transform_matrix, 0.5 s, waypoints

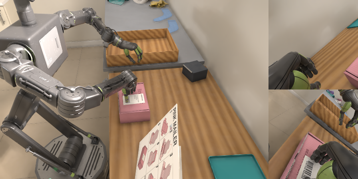R 443 17 876, 0 2 -100, -21 98 2, 44, tips 15 17 124, 21 76 125, 4 76 125, -13 77 122, -27 79 109. L 456 260 949, 41 -12 -90, -91 6 -42, 17, tips 15 -31 124, 21 -62 125, 3 -62 125, -13 -63 121, -27 -65 109. Base. Camera 661 -858 1639, -15 77 -62, 98 17 -3
right matrix: -0.978 -0.207 -0.004 0.443 -0.207 0.978 0.021 0.017 -0.001 0.021 -1.000 0.876; gripper: 0.044; thumb: 0.015 0.017 0.124; index: 0.021 0.076 0.125; middle: 0.004 0.076 0.125; ring: -0.013 0.077 0.122; little: -0.027 0.079 0.109
left matrix: -0.106 -0.906 0.410 0.456 -0.991 0.060 -0.122 0.260 0.086 -0.419 -0.904 0.949; gripper: 0.017; thumb: 0.015 -0.031 0.124; index: 0.021 -0.062 0.125; middle: 0.003 -0.062 0.125; ring: -0.013 -0.063 0.121; little: -0.027 -0.065 0.109
base: 0.000 0.000 0.000

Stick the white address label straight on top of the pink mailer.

right matrix: -0.978 -0.207 -0.005 0.512 -0.207 0.978 0.023 0.037 0.000 0.024 -1.000 0.872; gripper: 0.043; middle: 0.004 0.077 0.125
left matrix: -0.106 -0.906 0.411 0.456 -0.991 0.060 -0.122 0.260 0.086 -0.420 -0.904 0.949; gripper: 0.016; index: 0.021 -0.063 0.125; middle: 0.003 -0.063 0.125
